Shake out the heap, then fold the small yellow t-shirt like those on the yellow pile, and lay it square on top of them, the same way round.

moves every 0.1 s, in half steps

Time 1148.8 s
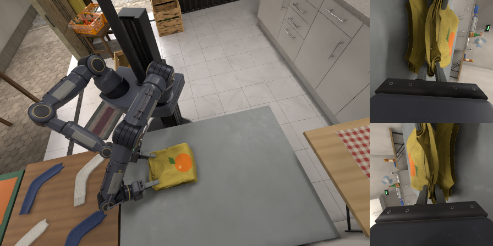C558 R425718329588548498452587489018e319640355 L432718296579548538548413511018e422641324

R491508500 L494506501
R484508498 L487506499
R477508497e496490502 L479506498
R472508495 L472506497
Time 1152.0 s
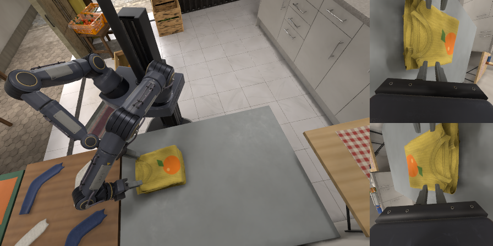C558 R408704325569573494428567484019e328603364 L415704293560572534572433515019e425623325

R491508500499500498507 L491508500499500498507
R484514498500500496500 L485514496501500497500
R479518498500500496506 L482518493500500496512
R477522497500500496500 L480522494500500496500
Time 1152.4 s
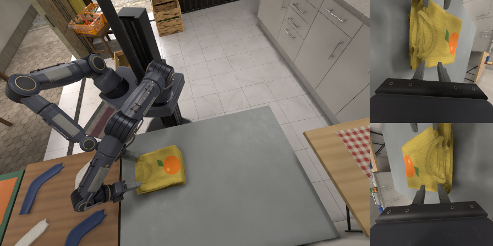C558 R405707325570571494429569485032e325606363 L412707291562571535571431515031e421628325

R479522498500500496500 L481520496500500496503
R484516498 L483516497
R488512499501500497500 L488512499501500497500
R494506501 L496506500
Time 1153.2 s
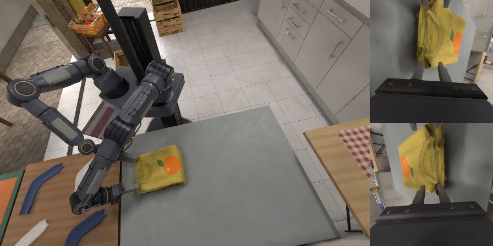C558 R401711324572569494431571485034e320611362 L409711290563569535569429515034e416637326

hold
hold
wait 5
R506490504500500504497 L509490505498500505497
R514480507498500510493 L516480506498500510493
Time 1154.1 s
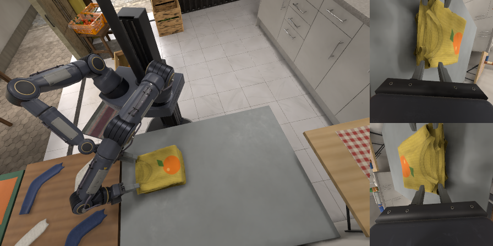C558 R402710324571571494429569485035e321610362 L410709290562571535571431515034e417635326

R527472512497500517500 L528470509497500517500
R535472515495500522489 L534470513495500522489e575430495
R544476515494500525500 L543474514494500525500
R548484514494500527497 L548484514494500527497
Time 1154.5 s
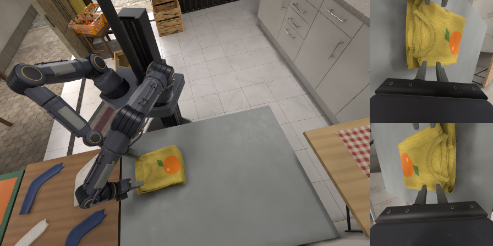C558 R410705327559580491420557483021e336598365 L417704292550581532580443517020e431621325

R554488513494500527500 L554488513494500527500
R558490513494500527497 L559492515494500527497
R564492515492500527500 L565492517494500527500
R566494516492500527497 L565494517494500527497
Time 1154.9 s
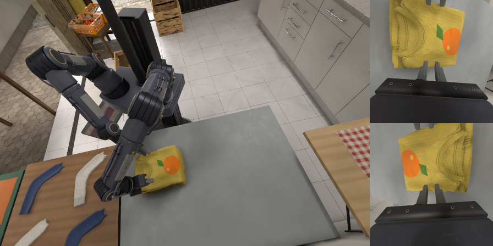C558 R422703329542590488410540481015e362589372 L430703295534590528590460519014e450609329

R567496518492500527500 L565496517494498527500
R565498517494500527500 L562498516494498527500
R565502517494500527500 L564500515494500527500
R565506517494500525500 L565504517494500525500
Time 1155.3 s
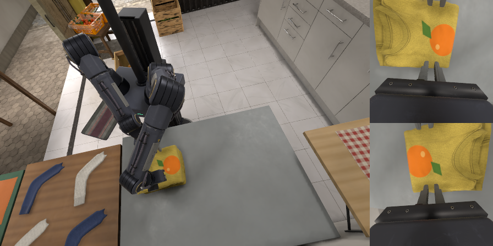C558 R435704332524596484404521479015e389589385 L443703298516596525596479521014e468602336

R565510517495500522500 L565510517495500522500
R565516517495500522497 L565514517495500522497
R552520514495500522500 L553518511495500522500
R538520512495500522500 L537520510495500522500
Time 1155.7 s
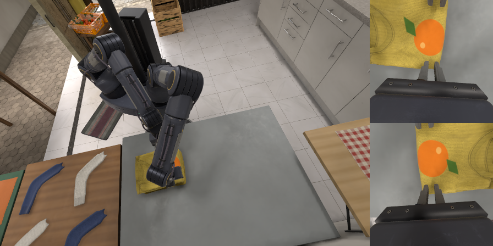C558 R448707335509598480402504479012e408598396 L455707301500598521598495521014e481600343

R518520507 L518520507
R506520504498500505500e523526507 L506520504498500505500
R498522501e513520499 L499522503
R501522502e509518496 L501522502500500500500
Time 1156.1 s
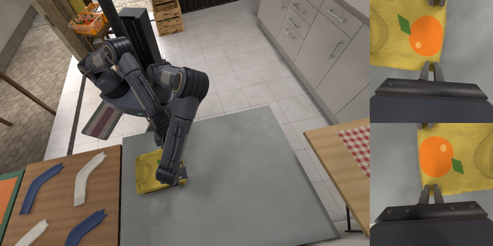C558 R449712335504598479402500479012e415604399 L457712301496598520598500521011e485602343

R499526503e508518492 L502524504
R499524503 L501524502
R499522503 L499520503
R499514503 L499514503
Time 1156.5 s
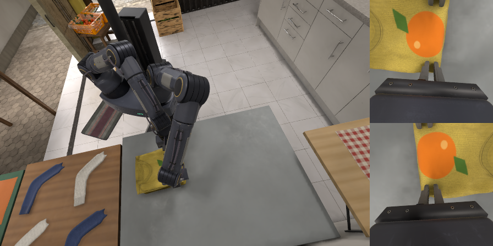C558 R450717335504598479402500479012e416607398 L457716301496598520598500521011e486605341

R499506503
R499502503 L499502503
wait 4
L498498501
hold
L496498502
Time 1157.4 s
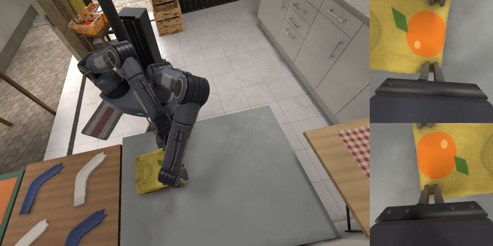C558 R450717335504598479402500479012e416608398 L457717301496598520598500521011e485606341

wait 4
R498500501 L499500503
R498502501
L499502503
R499504503 L499504503
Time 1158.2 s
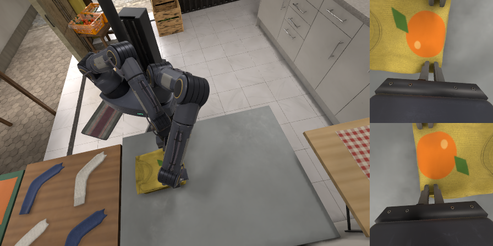C558 R450718335504598479402500479012e416608397 L457717301496598520598500521011e485606341

R499506503 L499506503
R499506503 L500504500
L500504500
R499506503
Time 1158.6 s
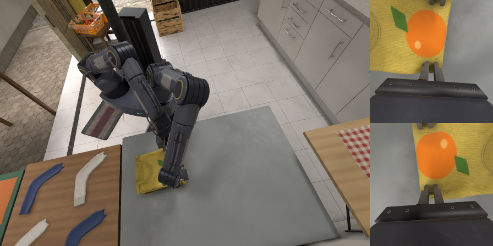C558 R450718335505598479402500479012e416608397 L457718301496598520598500521011e485607340

L499502503
hold
hold
R501504502 L501502502
R503504503 L506502504
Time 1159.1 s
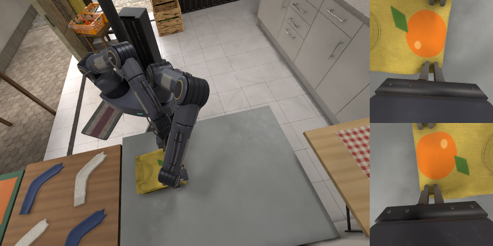C558 R450718335504598479402500479012e416609397 L457718301496598520598500521011e485607340

R509504505501500497500 L511502504
R514504507 L513500505501500497500
R516502506 L516500506
R517502508 L516500506500500496500
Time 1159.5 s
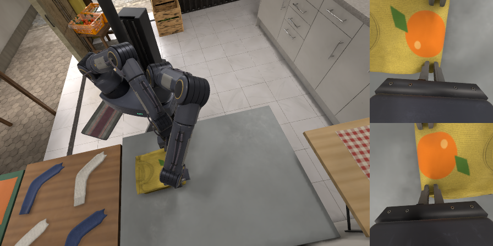C558 R452718336505598480402501479012e417609397 L459718302496598521598499521011e486607341

R514502507501500497500 L514500507
R510502507 L509500505
L506500504
hold
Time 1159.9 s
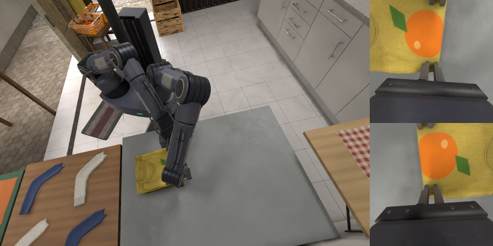C558 R454718336506598480402502479012e417610398 L461718302497598520598498521011e487606341

hold
hold
hold
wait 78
R501494502 L499494503
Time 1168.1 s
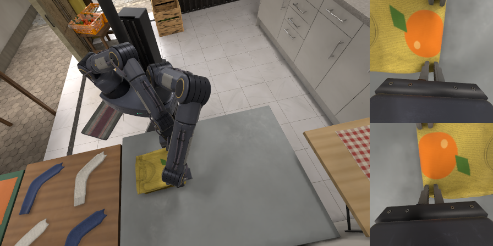C558 R454718336506598480402502479012e417610398 L462718302497598520598498521011e487606341

R501488502 L499486503
R499478503499500498500 L499474503501500497500
R497470503500500496500 L497466503
R495464502 L492464501500500496500
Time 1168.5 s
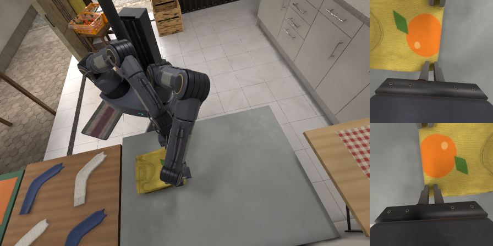C558 R454714336508598480402504479012e416607398 L461713302499598521598497521011e486603343

R487464499501500493497 L487464499501500493500
R467462495502500490503 L469462494502500490500
R448462490502500486500 L449462490503500488503
R438472488504500485500 L436472489502500486500
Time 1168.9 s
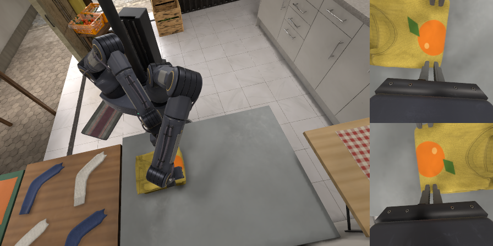C558 R446706335515597482403511479010e408598395 L454706300506597523597489521011e480600342

R431484487504498485500 L432484489503500483500
R429494488505498482494 L428492486503500481495
R422498487506500480500 L420498483502502479494
R415500485508500479500 L415500481501502478500
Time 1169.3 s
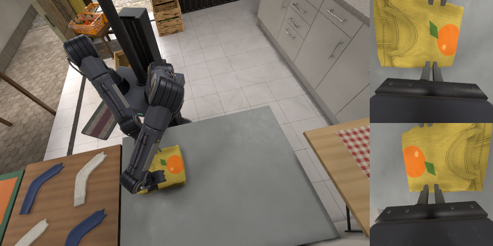C558 R431705332528595486405525479013e390590384 L439705297519595524595476520007e467602335

R413500486509498481500 L415500481501500478500
R413500486509498481500 L415502481501500478500
R416502487506500480500 L418502482501502478500
R420504487506500480500e382516461 L423502484501502478500
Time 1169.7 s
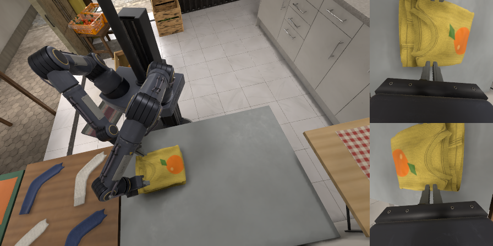C558 R416706329540591491409537480007e364589372 L424705293533591525591462519007e448609328

R424504488506498480500 L425504485500500480503
R432510489508498483503 L433510486501500482503
R436516489504500485503 L438516488502500486503
R441528491503500488503 L441526491503500488497
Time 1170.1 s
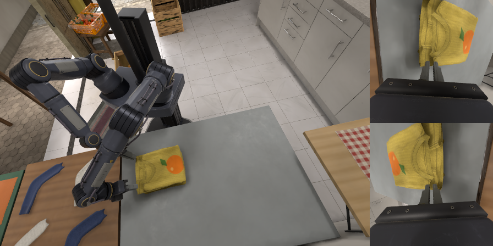C558 R401708326551586495415549481007e343595367 L409707290544586526585450519009e430620326

R446536491503500488493 L448534490501500488491
R461538491503500488500 L460540494501502488500
R476538495502500490500 L476538495501502488500
R491534500501500493500 L491534500501500493500
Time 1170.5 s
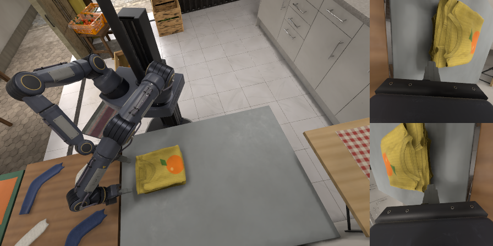C558 R392717324559581497420557482000e330604363 L400716288552581527580443517000e417634326

R496534502 L498534501
R501532502 L503532503
R503532503 L503532503500500500500
R503532503 L503532503499500498500
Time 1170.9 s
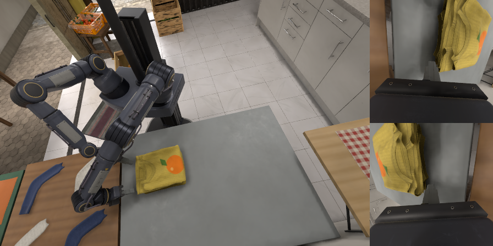C558 R393723324559580497421558483000e328611360 L400723288553580528579442517000e415640326

R503530503499500498500 L503530503
R503524501 L503524503
R503518503 L505516502500500500500
L503508503
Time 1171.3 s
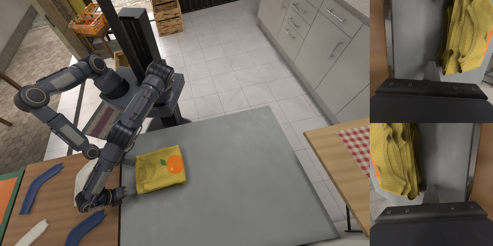C558 R393728324560580497421559482000e327616358 L401728288553580528579441517000e414645326

hold
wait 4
R501500502
L503498503
hold
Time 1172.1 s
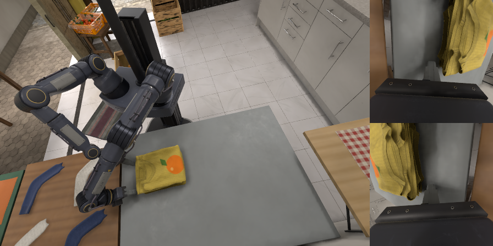C558 R393729324560580497421559482000e327617358 L401728288553580528579441517000e414645326

hold
hold
R503498501 L502498504
R505498502 L504498505
R509498505 L509498505
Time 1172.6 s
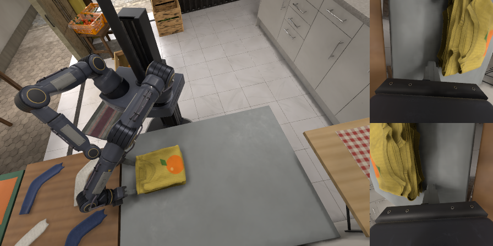C558 R394728324560580497421559482000e328616358 L402728288553580528579441517000e414644326

R511498506 L513498505
R513498505 L515498504
R513498505 L515498504
R513498505 L513498505
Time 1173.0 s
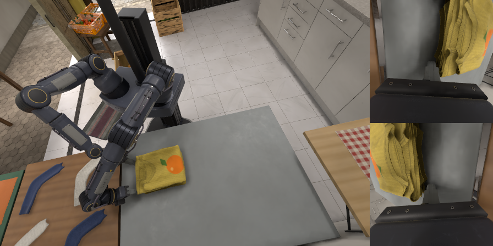C558 R396728325560580497421559482000e329616357 L404728289553580528579441517000e417642325

R513498505 L513498505
R513498505 L512498503
R512498503 L513498505
R512498503 L511498506
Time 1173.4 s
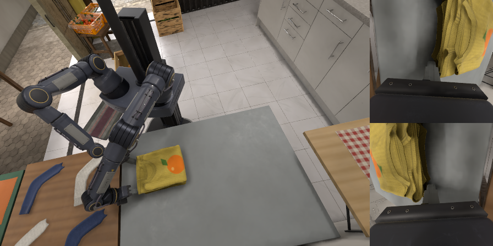C558 R399728325560580497421559482000e330616357 L407728289553580527579441517000e419640325

R512498503 L513498505
R513498505 L513500505
R513498505 L515500504
R513498505 L513500505
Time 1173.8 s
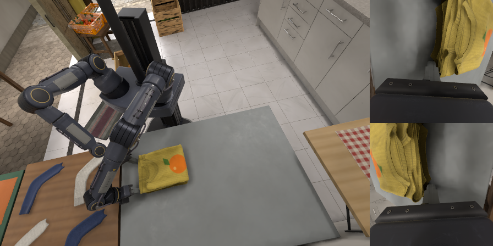C558 R401728326560580497421559482000e332616357 L409728290553580527579441517000e421638324

R513498505 L513500505e515502495
R512498503 L511500506
R508498503 L511500504
R505498502
